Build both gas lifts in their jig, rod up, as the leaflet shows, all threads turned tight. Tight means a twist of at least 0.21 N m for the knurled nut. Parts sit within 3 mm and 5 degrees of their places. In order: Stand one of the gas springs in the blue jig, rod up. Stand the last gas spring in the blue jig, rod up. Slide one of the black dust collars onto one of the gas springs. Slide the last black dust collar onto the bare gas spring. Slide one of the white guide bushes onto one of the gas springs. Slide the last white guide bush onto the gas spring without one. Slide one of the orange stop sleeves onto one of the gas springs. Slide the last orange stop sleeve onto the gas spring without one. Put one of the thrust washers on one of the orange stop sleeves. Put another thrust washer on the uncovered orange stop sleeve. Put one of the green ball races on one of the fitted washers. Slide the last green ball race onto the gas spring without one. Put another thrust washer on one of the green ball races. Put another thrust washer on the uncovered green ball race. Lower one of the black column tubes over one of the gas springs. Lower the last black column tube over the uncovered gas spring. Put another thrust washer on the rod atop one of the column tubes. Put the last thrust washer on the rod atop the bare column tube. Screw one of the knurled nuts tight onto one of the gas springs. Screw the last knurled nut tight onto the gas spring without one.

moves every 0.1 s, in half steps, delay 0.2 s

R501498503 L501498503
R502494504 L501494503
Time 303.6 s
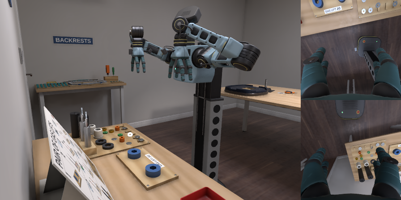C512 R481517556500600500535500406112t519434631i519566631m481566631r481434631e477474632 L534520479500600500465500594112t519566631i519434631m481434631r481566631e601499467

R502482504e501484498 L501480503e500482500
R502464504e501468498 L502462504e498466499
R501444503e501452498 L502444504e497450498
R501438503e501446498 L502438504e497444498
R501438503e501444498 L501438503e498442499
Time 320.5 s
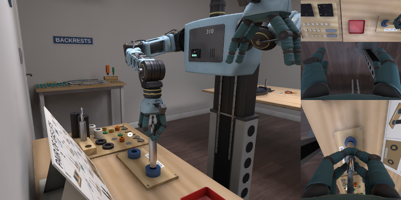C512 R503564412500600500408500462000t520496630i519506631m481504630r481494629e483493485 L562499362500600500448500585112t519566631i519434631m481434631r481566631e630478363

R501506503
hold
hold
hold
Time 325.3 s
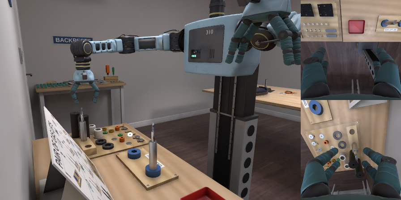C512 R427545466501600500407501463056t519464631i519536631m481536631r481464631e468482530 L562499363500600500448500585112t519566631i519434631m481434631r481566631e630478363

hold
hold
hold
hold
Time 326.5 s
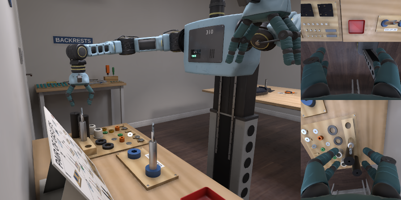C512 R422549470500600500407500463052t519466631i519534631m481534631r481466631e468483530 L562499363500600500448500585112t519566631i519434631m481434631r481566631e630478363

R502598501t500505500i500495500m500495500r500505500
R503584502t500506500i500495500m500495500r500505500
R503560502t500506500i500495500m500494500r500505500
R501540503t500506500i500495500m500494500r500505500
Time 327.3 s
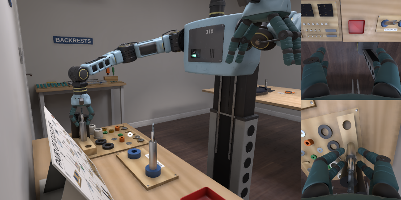C512 R422571470500600500407500463027t519480631i519523631m481522631r481477631e470493525 L562499363500600500448500585112t519566631i519434631m481434631r481566631e630478363

Rt500506500i500495500m500494500r500505500
Rt500506500i500495500m500494500r500505500
Rt500506500i500495500m500494500r500505500
Rt500506500i500495500m500494500r500505500
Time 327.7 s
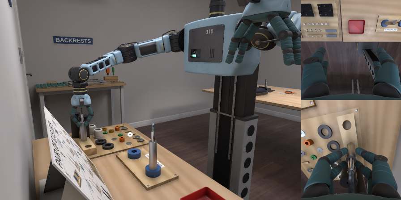C512 R422571470500600500407500463014t519487632i519517631m481515631r481483631e470493525 L562499363500600500448500585112t519566631i519434631m481434631r481566631e630478363

Rt500506500i500495500m500494500r500505500
Ri500495500m500499499r500505500
Rt500503499i500495500r500505500
Ri500495500r500505500
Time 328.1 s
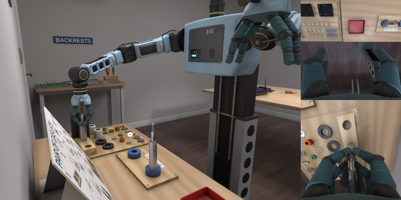C512 R422571470500600500407500463004t519493632i519512631m481510632r481488631e470493525 L562499363500600500448500585112t519566631i519434631m481434631r481566631e630478363

Ri500494500r500505500
Rt500505498i500493497m500493498r500506498
Rt500515492i500479488m500478489r500520489
Rt500523486i500468477m500467479r500531478
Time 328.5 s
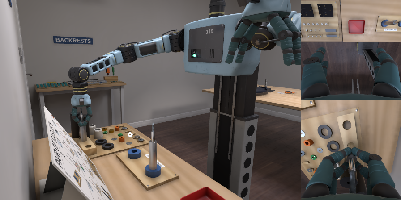C512 R422571470500600500407500463000t519494632i519509632m481512631r481492632e470493526 L562499363500600500448500585112t519566631i519434631m481434631r481566631e630478363

Rt499520488i500471481m500473483r500526482
Rt499517490i500474483m500477486r500523485
R502490501
R502482501
R502468501
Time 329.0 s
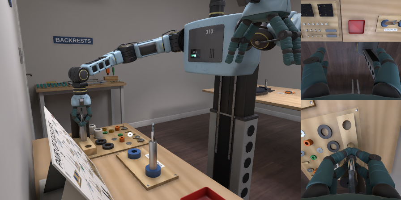C512 R422572470500600500407500463000t519497630i519507631m481506629r481495630e470493525 L562499363500600500448500585112t519566631i519434631m481434631r481566631e630478363

R501460503
R501448503t499518489i500472482m500475485r500525484
R502446501t499521488i500469479m500472482r500528481
R503458502t499523485i500466475m500470478r500530477
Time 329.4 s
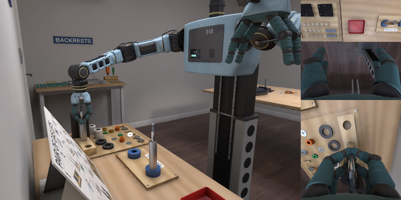C512 R422569470500600500407500463000t519497630i519507631m481506629r481495630e469492527 L562499363500600500448500585112t519566631i519434631m481434631r481566631e630478363

Ri500465474m500468477r500532476
hold
hold
hold
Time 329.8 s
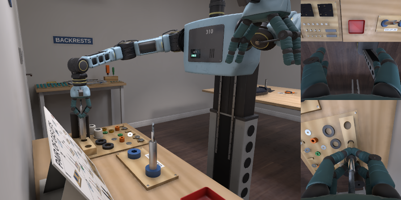C512 R422562470500600500407500463000t519497630i519507631m481506629r481496630e469489528 L562499363500600500448500585112t519566631i519434631m481434631r481566631e631478363

R524492495m500469477
R547488488e499490513
R580484478498498499500e498484522
R603486470498496499500
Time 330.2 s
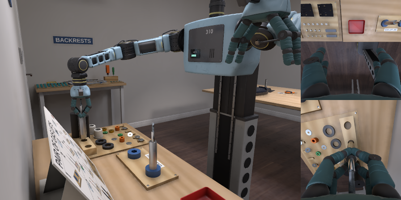C512 R423561469500600500407500463000t519497630i519507631m481506629r481496630e469489528 L562499363500600500448500585112t519566631i519434631m481434631r481566631e630478363

R621488464
R629494462500496500500
R630496461500496500500
R630500461498496499500
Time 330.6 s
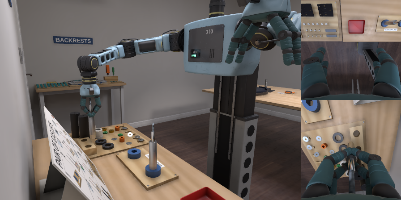C512 R437560465500600500408500461000t519497630i519507631m481506629r481496630e469487533 L562499363500600500448500585112t519566631i519434631m481434631r481566631e630478363

R629500462498496499500
R629502462498496499500
R630502461498494499500e498504468
R625502462
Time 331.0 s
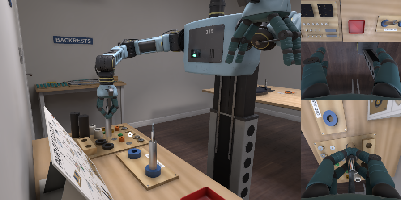C512 R457560458499600499409499460000t519497630i519507631m481506629r481496630e469488533 L562499363500600500448500585112t519566631i519434631m481434631r481566631e630478363

R603508463
R573516467
R542514476
hold
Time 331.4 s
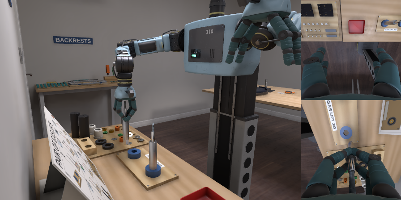C512 R476560452499600499410499457000t519497630i519507631m481506629r481496630e469489527 L562499362500600500448500585112t519566631i519434631m481434631r481566631e630478363

R508502498
hold
hold
hold
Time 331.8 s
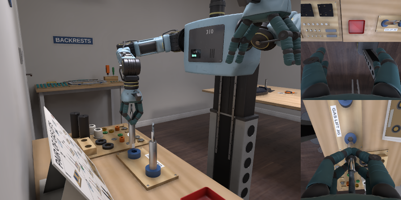C512 R481563448499600499410499457000t519497630i519507631m481506629r481496630e469490523 L562499362500600500448500585112t519566631i519434631m481434631r481566631e630478363

hold
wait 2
R498496503
hold
hold
